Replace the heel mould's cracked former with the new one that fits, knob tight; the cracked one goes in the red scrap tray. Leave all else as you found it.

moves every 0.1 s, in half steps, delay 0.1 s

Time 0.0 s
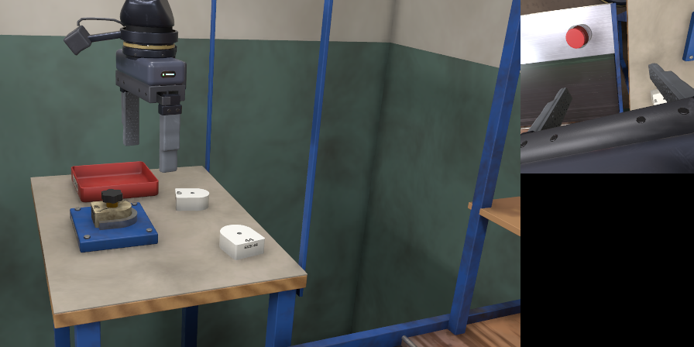C519 R468562437501600500445500583110e384491436

hold
R496502509500508500500
R490508524500520500460
R480516547500538500460
R469524569500560500460
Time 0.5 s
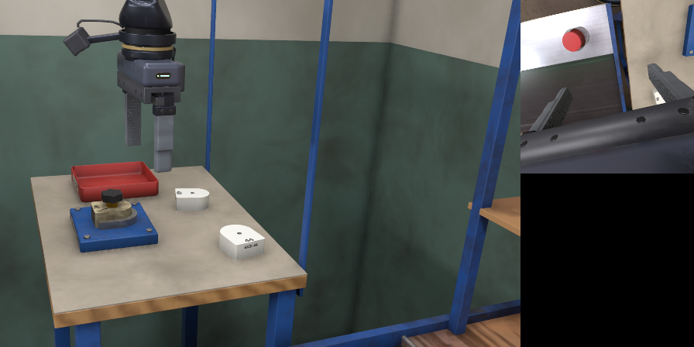C519 R466563441500600500454500589103e384491437

R463532588500574500460
R460534599500584500462
R457536602502588499500
R455536603502590499500
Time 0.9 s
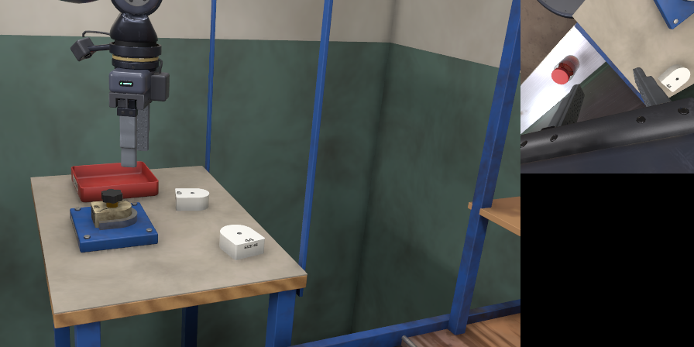C519 R458570460501600500510500600067e380490439

R455538603502590499500
R456538605502590499500
R457538602502590499500
R460538599503586501500
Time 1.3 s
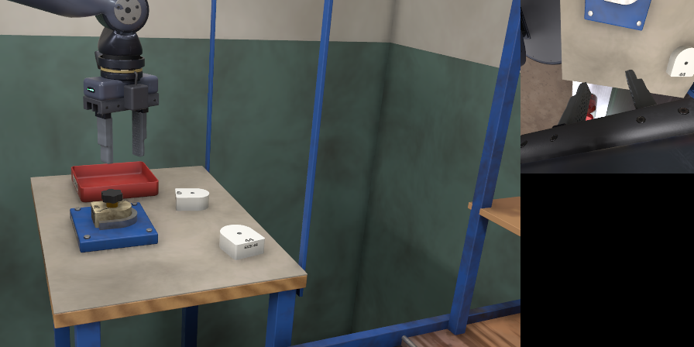C519 R448579483501600500570500571051e379490443

R462542595503582501500
R464544590502578499500
R465550582502572499500
R471556570503560501500
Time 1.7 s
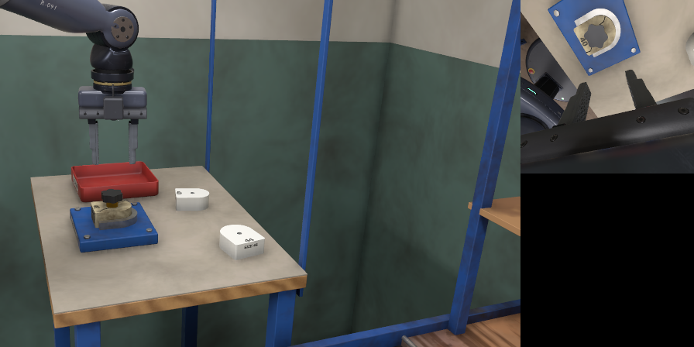C519 R440588504501600500598499519051e383492451

R481554549501544502500
R489542526500524500500
R496526509502510499500
hold
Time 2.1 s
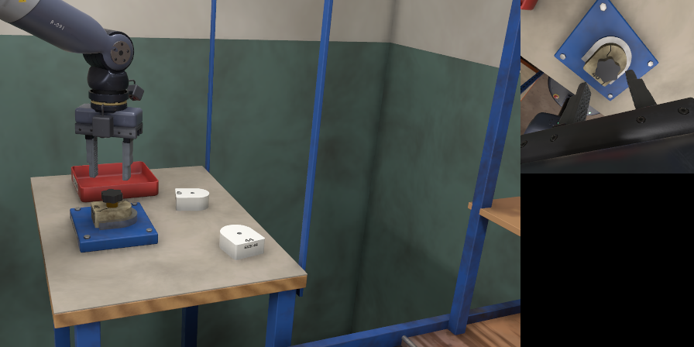C519 R436599513501600500600499491051e388495460

hold
R499500498
hold
R502502499500482500500
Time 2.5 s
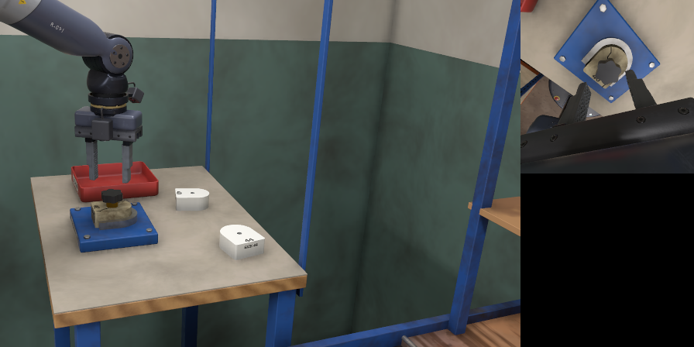C519 R436599513501600500600499491051e388495460

R503508501500456500500
R504522503500438500500
R503536501500434500500
R503540501500452500500
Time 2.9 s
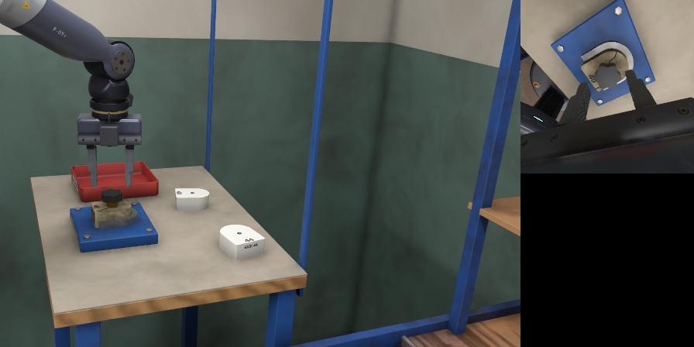C519 R437603514501600500597499525051e390496462

R502536499500478500460
R499522498500496500460
R499508498500500500460
R499500498500500500462
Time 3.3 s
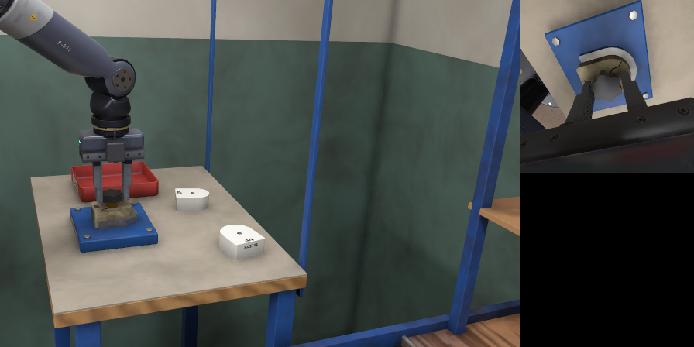C519 R437610514500600500592500540035e393498465

hold
hold
R502500499500482500500
R502500499500458500500
R502500499500426500500
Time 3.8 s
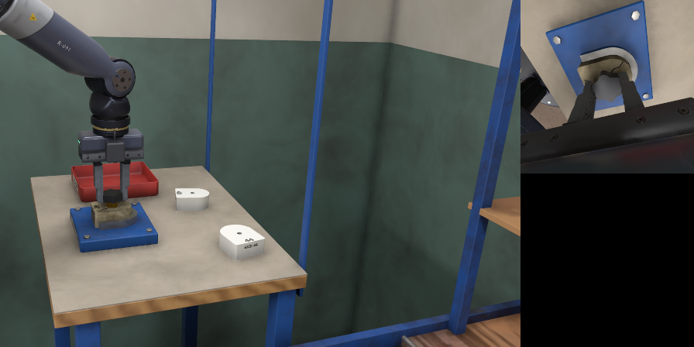C519 R437610514501600500589500545034e393498465

R502500499500400500500
R503500501500386500500
R503500501500384500500
R503500501500384500500
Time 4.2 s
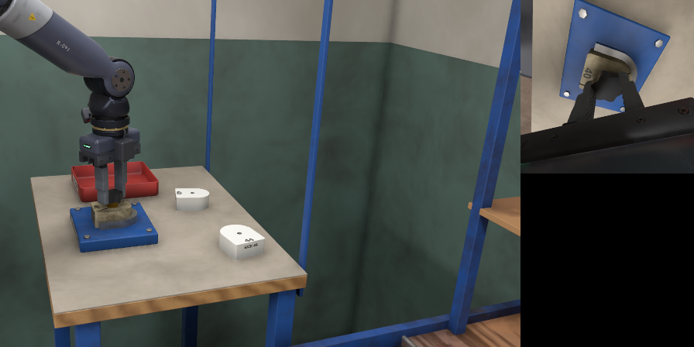C519 R437610513501600500541499591034e393498465

R503500501498384501500
R503500501498384501500
R503500501498384501500
R503500501498384501500
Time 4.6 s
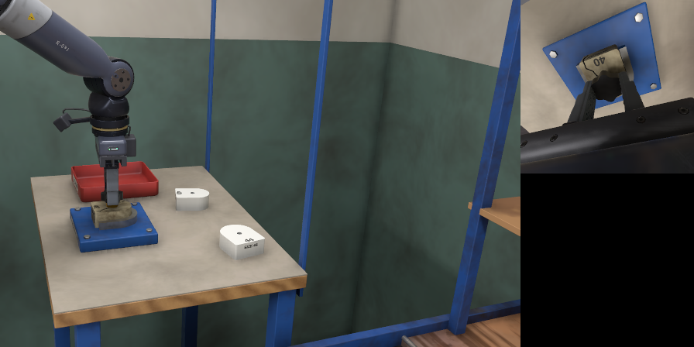C519 R437609513501600501458500591034e392498465

R503500501498384501500
R503500501498384501500
R501500502497384499500
R501500502497384499500
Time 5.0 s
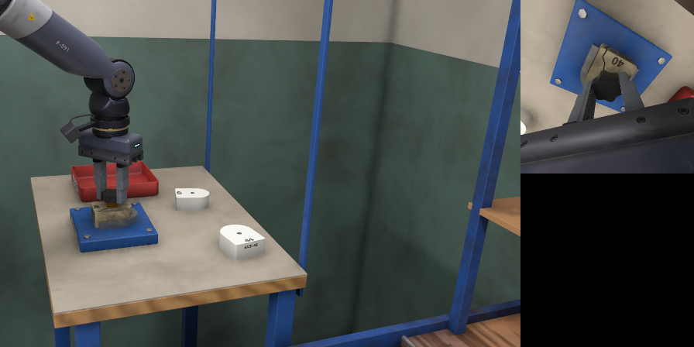C519 R437609513500600501404500526034e393498465

R501500502497386499500
R501500502497384499500
R501500502497386499500
R501500502497386499500
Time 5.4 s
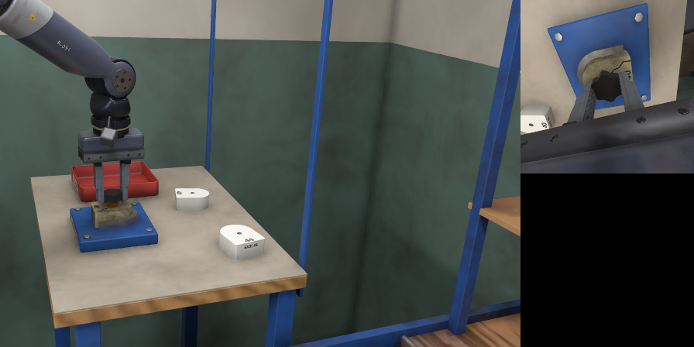C519 R437609513500600501417501444034e393498465

R501500502499384498500
R501500502499384498500
R501498502499386498500
R501498502499384498500
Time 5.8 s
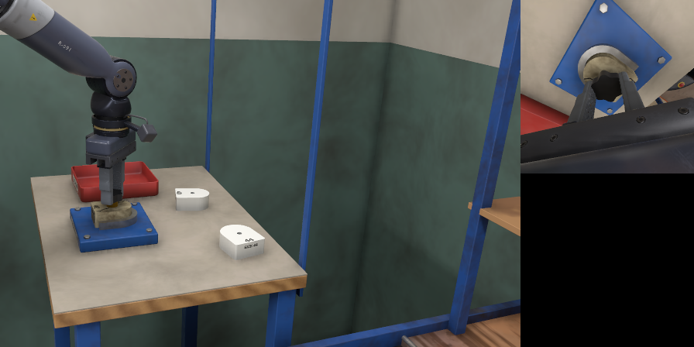C519 R437609513500600501489501401034e393498465

R500498500499392498500
R500498500499434498500
R500498500499476498500
hold
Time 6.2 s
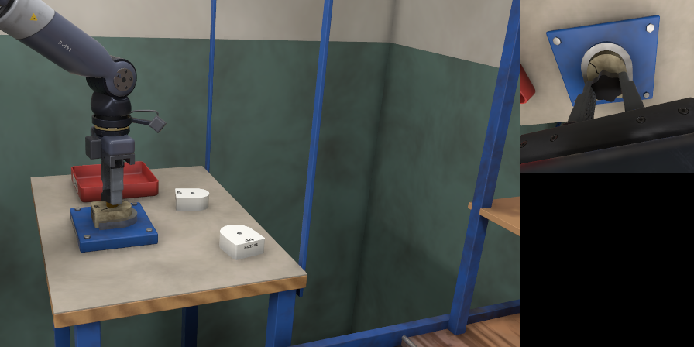C519 R437609514500600500556500417034e393498465

hold
R500498500501518497515
R500498500501540497500
R499500498499570498500
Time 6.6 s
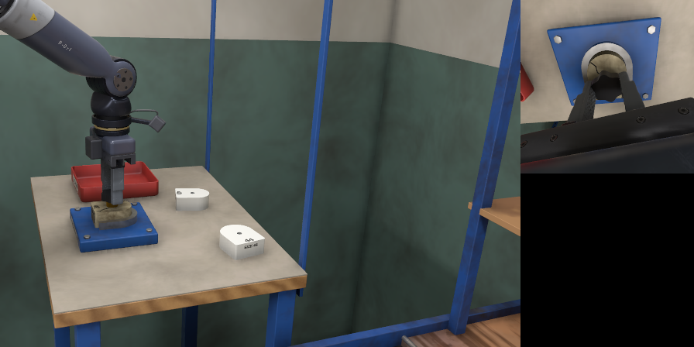C519 R437609514500600501554501416039e393498465

R499500498500596500500
R499500498500608500500
R501498497500610500500
R499498498500608500500
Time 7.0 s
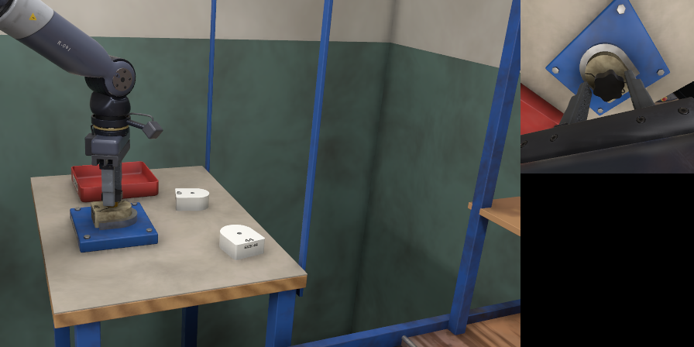C519 R437609514501600501491501400049e393498465

R499500498500610500500
R499500498500610500500
R502500499500610500500
R500498500500608500500
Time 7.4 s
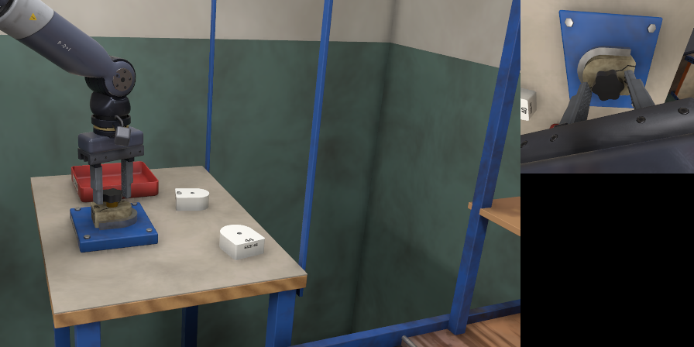C519 R437609514500600500421500439049e393498465

R499498498500610500500
R499498498502608499500
R501500497502610499500
R499500498500608500500
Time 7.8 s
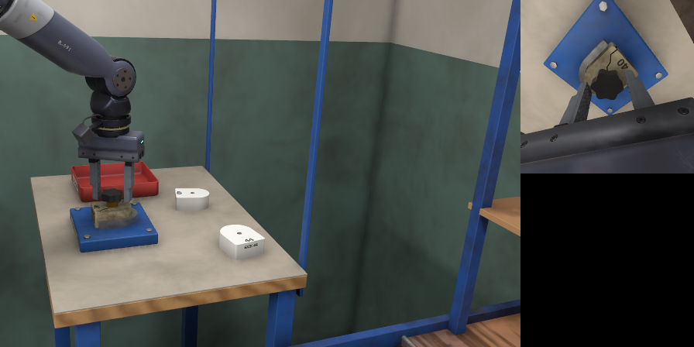C519 R437609514501600501401500516049e393498465

R499500498500608500500
R499498498500608500500
R499498498500608500500
R500498500500610500500
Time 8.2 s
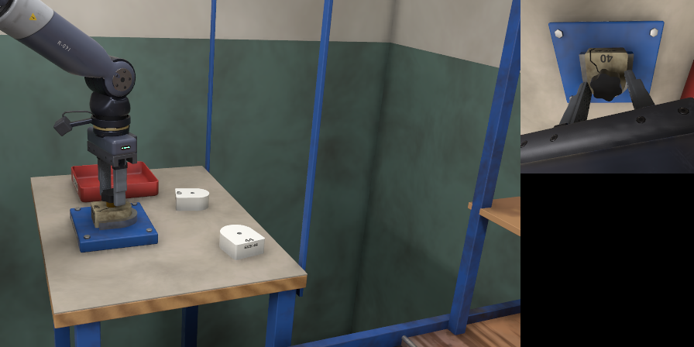C519 R437609514501600500445500583049e393498465

R502500499500610500500
R501500497502610499500
R499500498502610499500
R499498498500610500500
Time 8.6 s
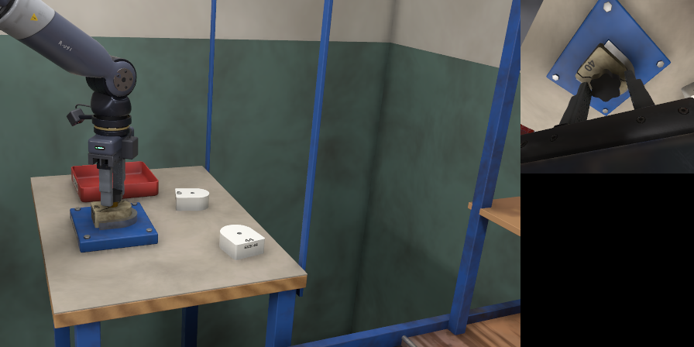C519 R437609514500600500524500597049e393498465

R499498498500608500500
R499500498502608499500
R499500498502606499500
R501498497500578500500
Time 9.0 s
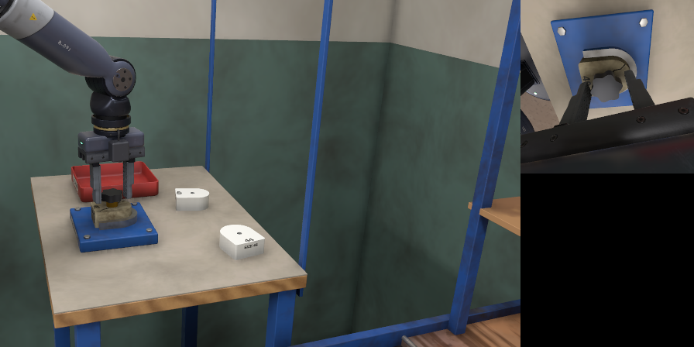C519 R437609514501600501588499548049e393498465

R501498497500546500460
R500500500500518500460
R500500500500492500460
R499498498500448500462
